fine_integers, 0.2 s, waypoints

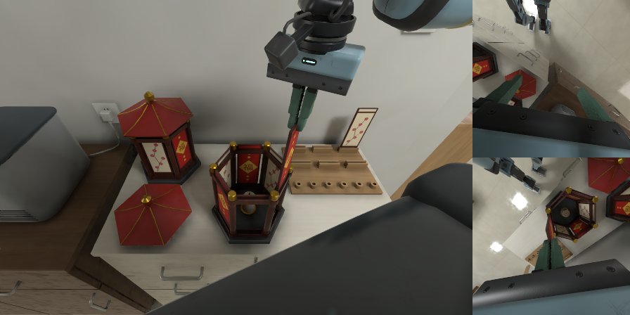R 334 -238 370, 0 0 -100, 80 60 0, 4. L 269 226 372, 0 0 -100, 0 100 0, 110. Base. Head -23 46. Camera 108 -31 579, 64 -27 -72, -39 -92 0
33444,-23756,37014,13960,28134,11,371,26931,22640,37155,27,-31398,-30,11000,0,0,0,-3962,7978

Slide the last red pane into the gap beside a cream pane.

33439,-23731,33036,14075,28077,-113,0,26961,22617,37178,28,-31395,-33,11000,-8,-7,0,-3940,7974
